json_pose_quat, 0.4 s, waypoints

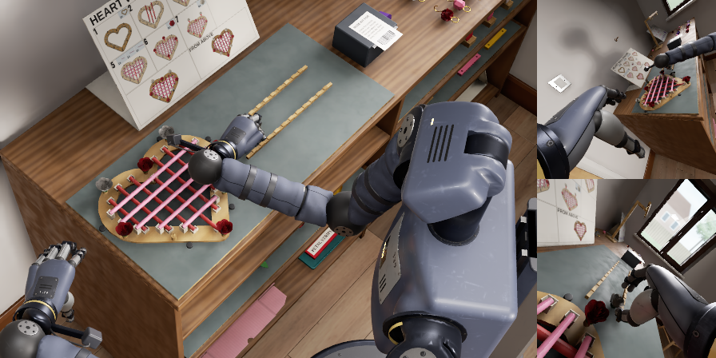R 425 -442 56, -19 -44 -88, -35 -80 48, 40, tips 15 19 124, 24 74 125, 6 75 125, -10 40 66, -22 39 60. L 661 71 247, -3 -40 -91, -5 91 -40, 96, tips 15 12 123, 21 -106 124, 4 -106 125, -13 -107 122, -28 -104 102. Camera 296 711 1621, 3 -56 -83, -99 -14 5
{"right": {"position": [0.425, -0.442, 0.056], "rotation": [0.244, 0.948, -0.198, -0.051], "gripper": 0.040, "thumb": [0.015, 0.019, 0.124], "index": [0.024, 0.074, 0.125], "middle": [0.006, 0.075, 0.125], "ring": [-0.010, 0.040, 0.066], "little": [-0.022, 0.039, 0.060]}, "left": {"position": [0.661, 0.071, 0.247], "rotation": [0.017, 0.021, -0.978, 0.207], "gripper": 0.096, "thumb": [0.015, 0.012, 0.123], "index": [0.021, -0.106, 0.124], "middle": [0.004, -0.106, 0.125], "ring": [-0.013, -0.107, 0.122], "little": [-0.028, -0.104, 0.102]}}

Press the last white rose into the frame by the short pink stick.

{"right": {"position": [0.420, -0.454, 0.033], "thumb": [0.015, 0.020, 0.124], "little": [-0.021, 0.039, 0.059]}, "left": {"position": [0.660, 0.070, 0.247]}}
